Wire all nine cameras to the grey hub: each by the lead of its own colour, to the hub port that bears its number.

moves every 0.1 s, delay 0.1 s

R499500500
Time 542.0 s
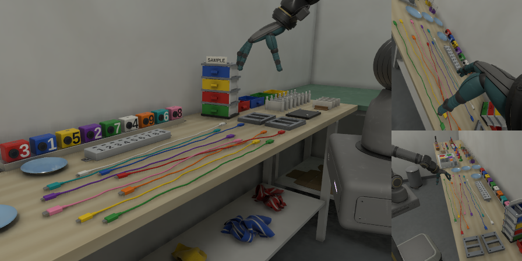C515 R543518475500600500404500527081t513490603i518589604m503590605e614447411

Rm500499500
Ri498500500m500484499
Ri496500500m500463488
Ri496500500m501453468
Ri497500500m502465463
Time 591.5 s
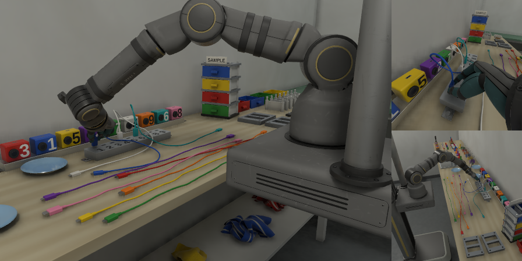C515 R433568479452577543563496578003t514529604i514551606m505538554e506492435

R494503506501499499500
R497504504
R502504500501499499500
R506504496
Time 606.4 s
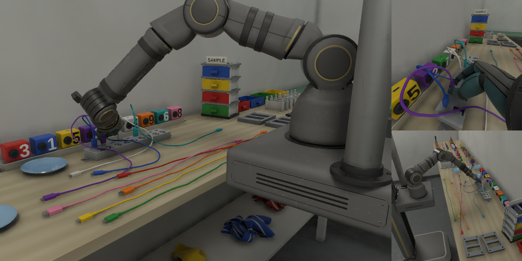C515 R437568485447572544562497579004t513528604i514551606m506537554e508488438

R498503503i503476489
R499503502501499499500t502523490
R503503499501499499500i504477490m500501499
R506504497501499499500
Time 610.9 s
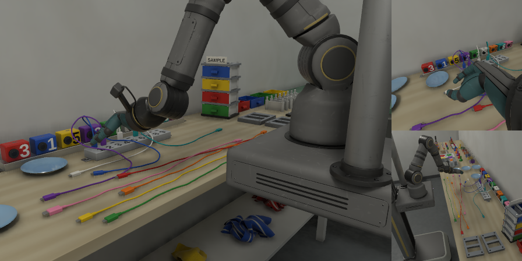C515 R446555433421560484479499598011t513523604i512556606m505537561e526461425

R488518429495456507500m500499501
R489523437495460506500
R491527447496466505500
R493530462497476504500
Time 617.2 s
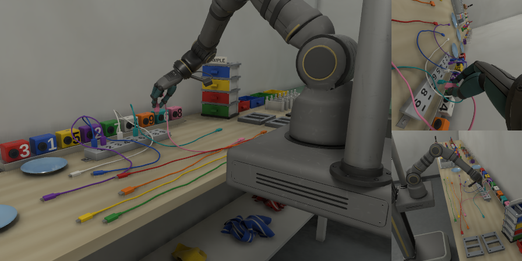C515 R472552513461588528431492428004t513528605i513552606m505538554e531469460

R487529513
R491519508
Rt501510497i502490497
Rt501506498i501493498
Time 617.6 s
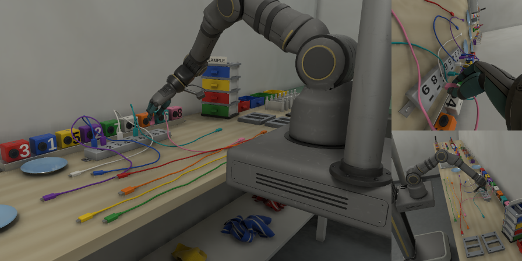C515 R467562519459585533437499423004t514528604i513552605m506538553e527479465

Rt500505499i500494499m500500502
hold
R500500500i501494498m500500502
Rm500500502
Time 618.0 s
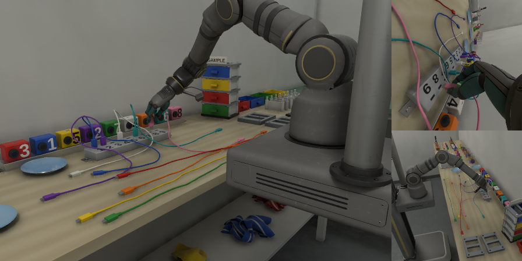C515 R467563519459585533437499423005t514527605i513552606m506537554e527480465

hold
hold
hold
R501500500
hold
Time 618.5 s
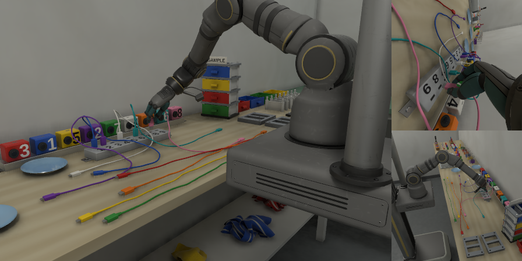C515 R467563519459585533437499423005t513527605i513552605m506537556e526480465

hold
R500500500
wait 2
R498501501501500500500
R497503503502499501500
R496505503502499502500
R496506504502499502500
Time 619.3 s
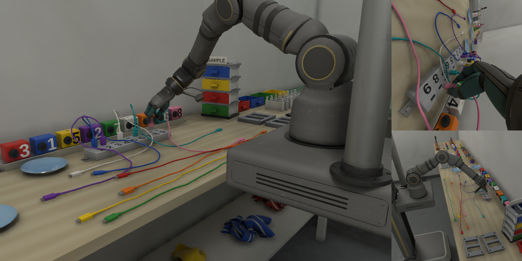C515 R466564519459585533437500423005t513527605i513552605m506537556e526480466

R497505503
R499504502
R500505501
R500506500
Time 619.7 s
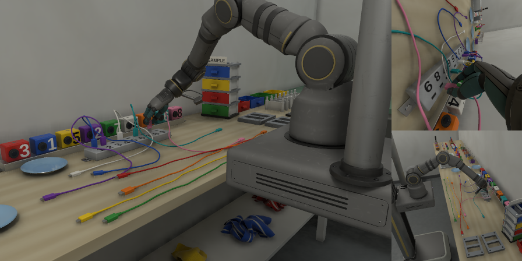C515 R465566520457584534437500422005t513527605i513552605m506537556e526482467

R500507500
R500506500
hold
Rt502508498i501494498
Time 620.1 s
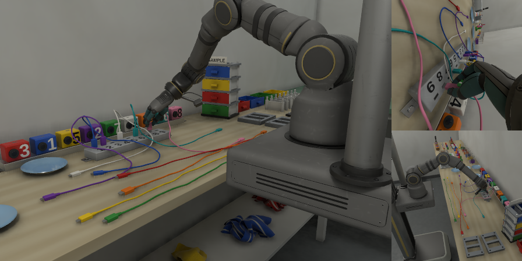C515 R465567520457583535437500422005t513527605i513552605m506537556e526483467

Rt503509498i501492498m500500499
Rt503510497
Rt503510497i501490497m500500498
Rt503511497i502489497m500500498
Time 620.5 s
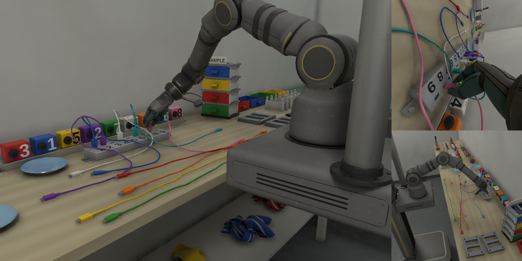C515 R465568520457583535437500422004t513528605i513552605m506537555e526483467

Rt503513496i503485495
R499502502499501500500t504520492i504479491
R498503503499502501500t504523491i504477490
R498503503498502501500
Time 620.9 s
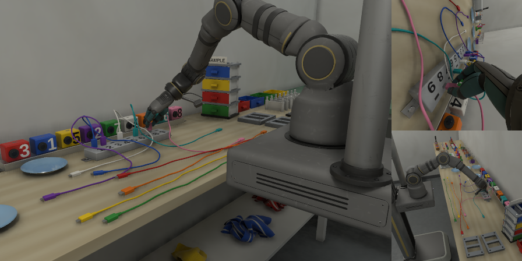C515 R465568520457583535437500422003t513528605i513551605m506537553e526483467

R500504502498503501500t503523490
R503504498498503501500
R506504496498503501500
R506505496498502501500
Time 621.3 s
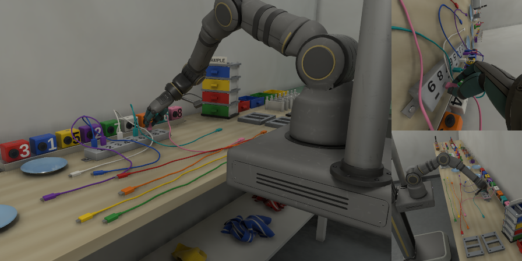C515 R465568521457583534435498424003t513529604i513551605m506537553e526483468

R504504498498502501500
R499504502498502501500
R495504506498502501500
R494504506
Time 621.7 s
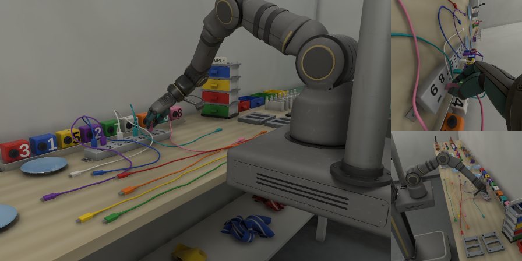C515 R466568520456583534434496425003t512529604i513551605m506537553e527482468

R496505504499502501500
R501505499499502501500
R506506496
R506506496498501501500t506522491
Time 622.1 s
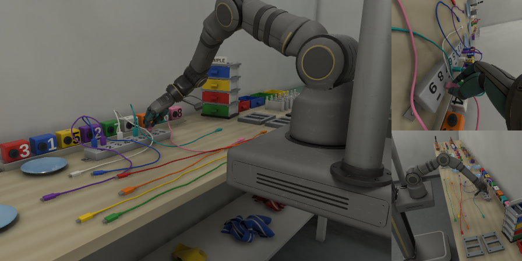C515 R465568521456583534432494427003t512529604i513551605m506537553e527484468

R504506498
R499506502498501501500
R495506505
R495506505498501500500
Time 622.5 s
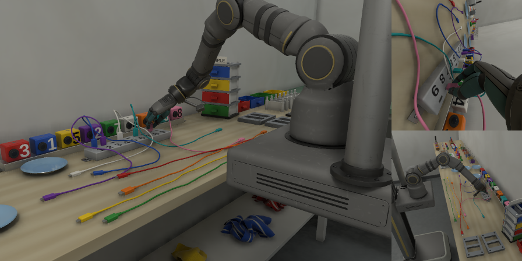C515 R466569520455583533432492427003t512529604i513551605m506537553e527483468

R497506503498501500500
R501506500
R503506499499501500500
R502506499
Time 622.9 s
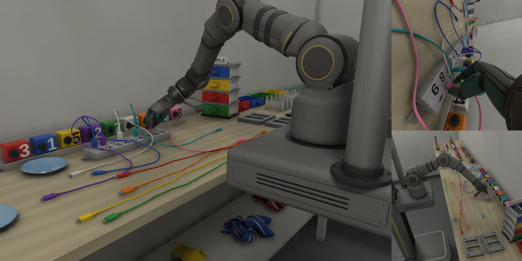C515 R465569521455583532431490428003t512529604i513551605m506537553e527484469

R501506500499501500500
R500505501
hold
hold
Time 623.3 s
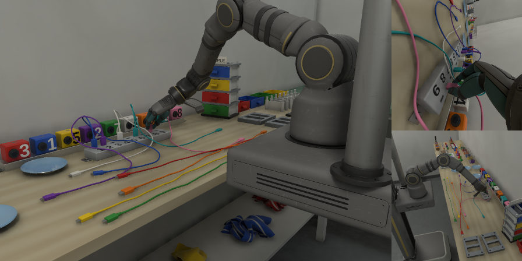C515 R466569520455583532431490429003t512529604i513551605m506537553e527484469

R499505501t507522491
hold
R499506501
R499506501499501500500
R499506500
R500506499
R500507499
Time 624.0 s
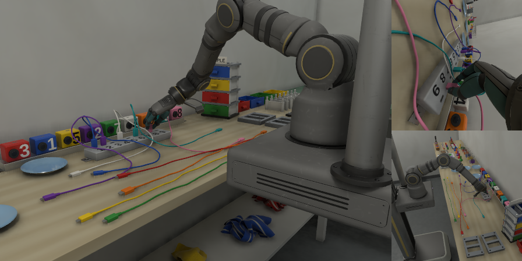C515 R465570521454583532430489429003t513529604i513551605m506537553e527484469

hold
R499507500499500500500
R499507501
hold
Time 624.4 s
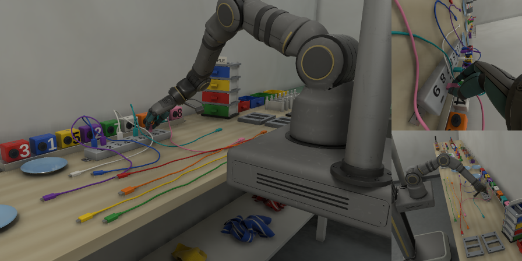C515 R465570520454583532430489429003t512529604i513551605m506537553e527484469

R499507501499501500500
hold
hold
Rt508522491
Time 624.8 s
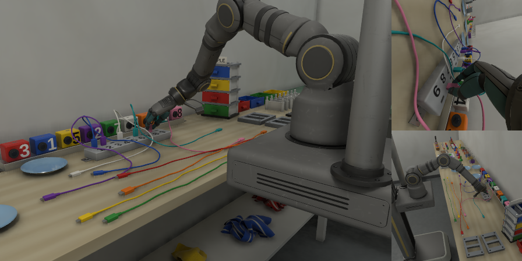C515 R465570520454583532430488430003t512529604i513551605m506537553e527484470

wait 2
R499503501t505511496i502488496
R499500501500500500500t499500500i500499500
R499499501t500499500i500501500
R500498500t500499500i500501500
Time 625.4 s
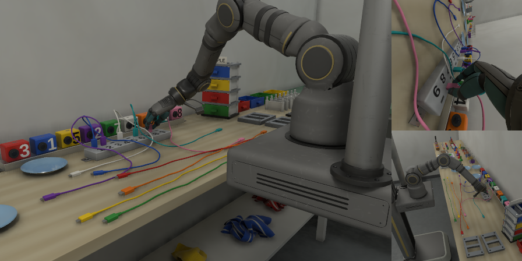C515 R465570520454583532430488430005t511528604i513552606m506537553e527484469

R503493498t501499500i500502500
R508486495t500498500i500502500
R516472490t500496500i500503500
R523459485m500500501
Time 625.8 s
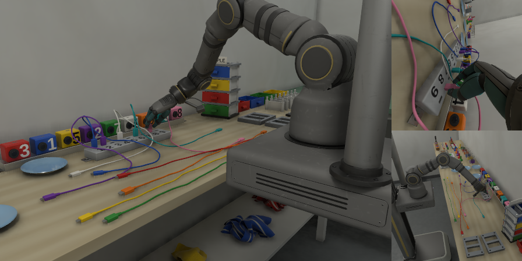C515 R466568520454583532430488430008t512526604i513555606m506537553e528482469

R528450481i500501500m500499504e516455474
R529448479t501499500m500500505
R525455482m500500503
R520466487m500500502
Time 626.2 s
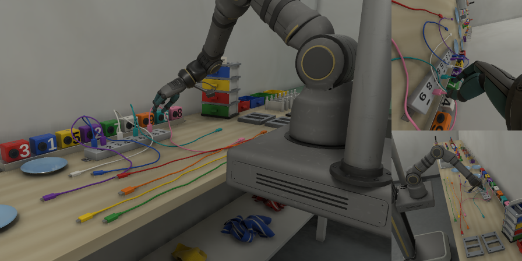C515 R474553514454583532430488430012t512523604i513557606m506537557e532470462

R512479492m500500502
hold
Rm500500502
hold
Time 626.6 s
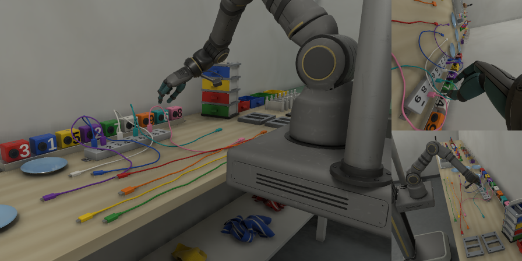C515 R478546511454583532430488430012t512523604i513557606m506537559e536463457

Rm500500502
hold
Rm499500502 B500499500
B499492500
Rm500500501 B498479500
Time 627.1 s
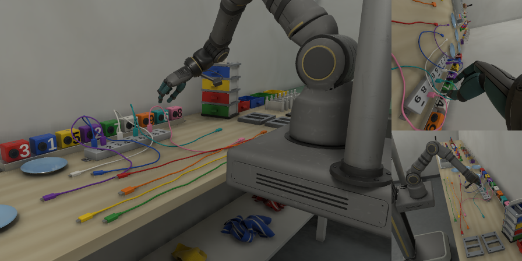C515 R478546512454583532430488430011t512523604i513557606m505537562e537463457

B496463499
B495450499
B494442499
B494440500
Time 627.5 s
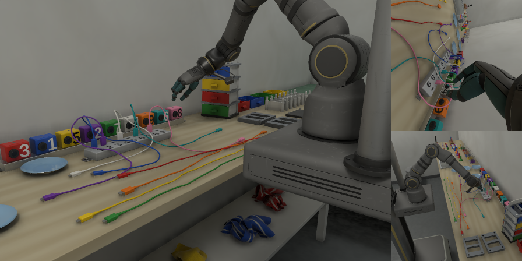C515 R490546523454583532430488430011t512523604i513557606m505537562e546463467

B494441500
B495447499
B496457499
B497472500
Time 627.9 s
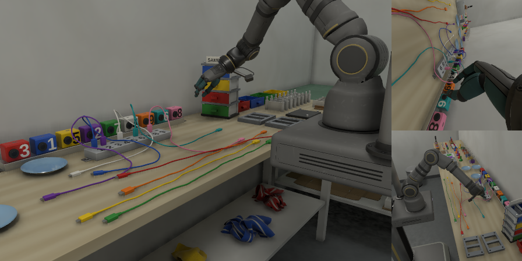C515 R508546540454583532429488430011t512523604i513557606m505537562e564463484

B498487500
hold
hold
R500500500
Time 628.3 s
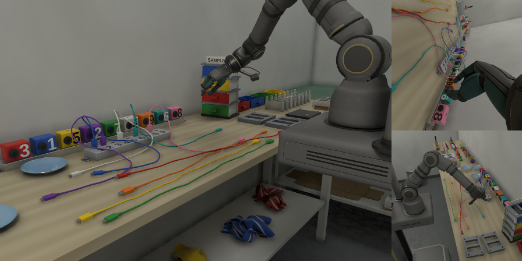C515 R511546544454583532429488430011t512523604i513557606m505537562e569463489

hold
hold
hold
R501499498498508501500
R502498497495517503500
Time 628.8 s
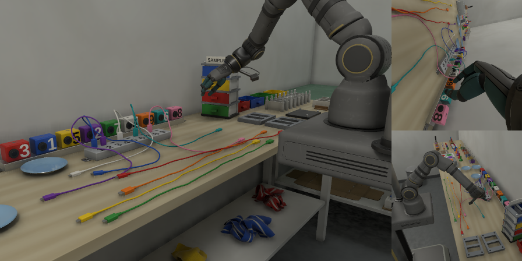C515 R511546544454583532429488430011t512523604i513557606m505537562e569463489

R504496494493526504500
R505496493492532505500
R505496492491535506500
R506496492490537506500
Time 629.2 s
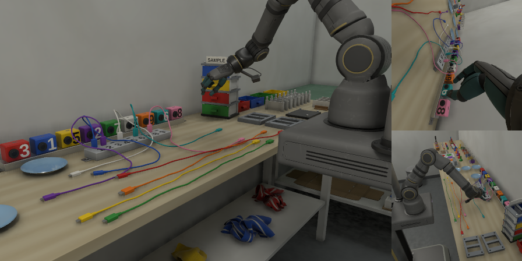C515 R512545543459583537417482448011t512523604i513557606m505537562e572459485

R506496492490537506500
R506495492490537506500
R506496492490537505500
R506496493490537505500
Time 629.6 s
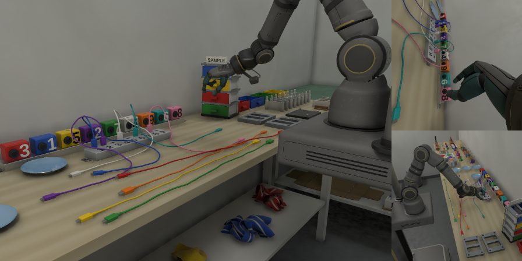C515 R514544540469585543405472486011t512523604i513557606m505537562e577453478

R506496493489537506500
R506496493489537506500
R506496493489537506500
R505496493490536506500
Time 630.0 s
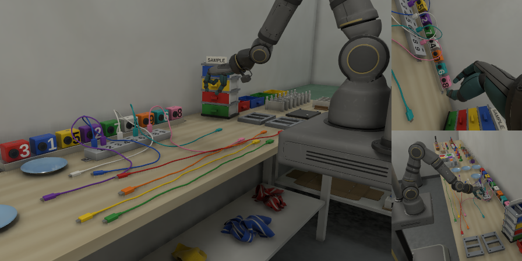C515 R516542538481588544409467526011t512523604i513557606m505537562e579450471

R505497493491532505500
R504497495492526504500
R503498496494522503500
R503498497494520503500
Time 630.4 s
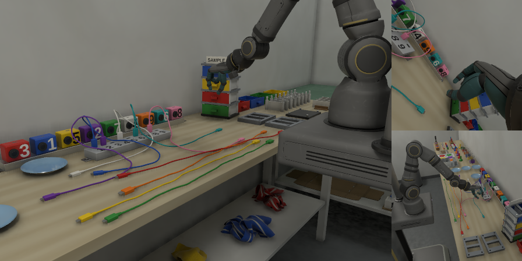C515 R517541536491591540426467559011t513523604i513557606m505537562e579449465

R502498497495519503500
R503498497495519503500e491503484
R503498498495519503500
R503497498495520504500
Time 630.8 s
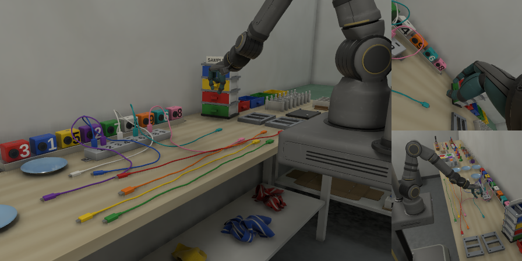C515 R518541535496593536441468574011t513523604i513557606m505537562e577449461

R503496497494525504500
R504496496492530505500
R505496495491534505500
R506497494489536506500
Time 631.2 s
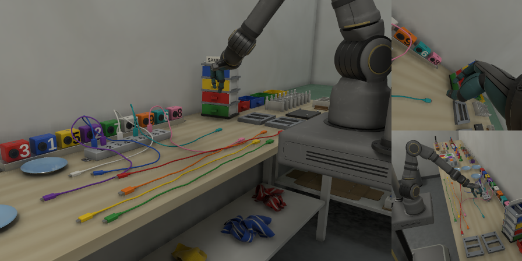C515 R519540534500595532462471588011t513523604i513557606m505537562e575450457

R507497493489537506500
R507497493489537506500
R507497493489537506500
R507497494489537506500
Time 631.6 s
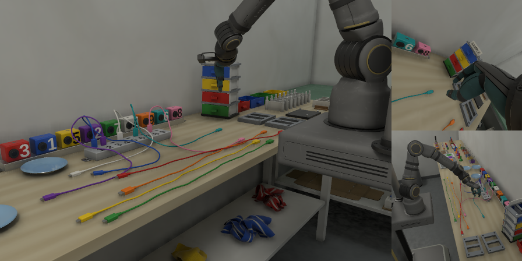C515 R521538532504598521500479598011t513523604i513557606m505537562e572452457

R506497494489537506500
R506497494489537506500
R506496494490535505500
R506497495491530504500
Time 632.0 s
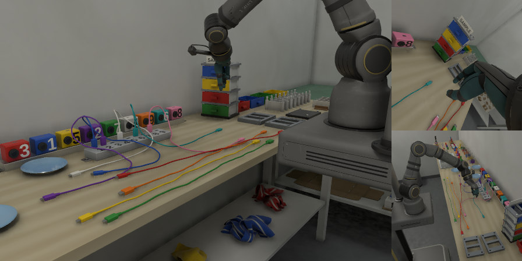C515 R523537530503600508539491592011t513523604i513557606m505537562e568454460

R505499495495517500500
R505503495498502496500
R506507492500487489500
R507510490501477484500
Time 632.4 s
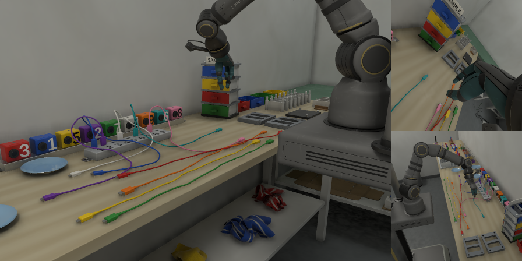C515 R525537528502600501560498580011t513523604i513557606m505537562e566455461

R508513487502470481500
R509514486503467479500
R510515485503465479500
R510515485503465478500
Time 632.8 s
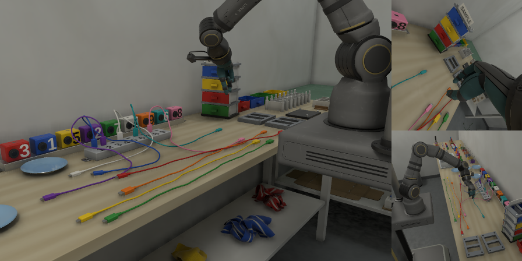C515 R528541524519598506535488593011t513523604i513557606m505537562e567455459

R510516485503465478500
R510516485503465478500
R510517484503465478500
R511517485502465478500
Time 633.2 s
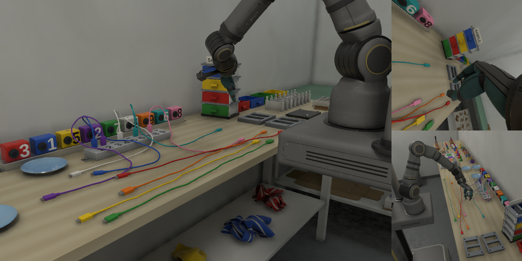C515 R531545520537591520494481598011t513523604i513557606m505537562e569454456

R510518485502465478500
R510519486502466478500
R509520487503466478500
R509522488503466478500
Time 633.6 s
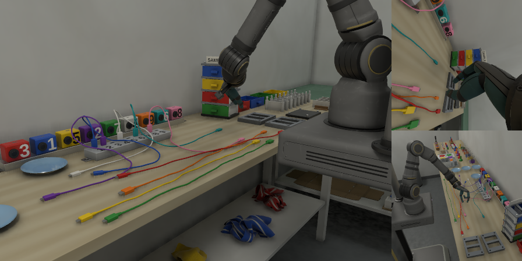C515 R535550516547580538455484588011t513523604i513557606m505537562e570453454

R508527490502468480500e487509487
R507533491502472482500
R506539494501480488500
R504541496501488492500
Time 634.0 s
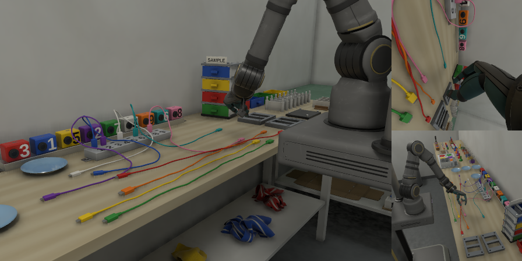C515 R537557513546568557425495566011t513523604i513557606m505537562e566455450

R503536498
R502527499
R501516500
hold
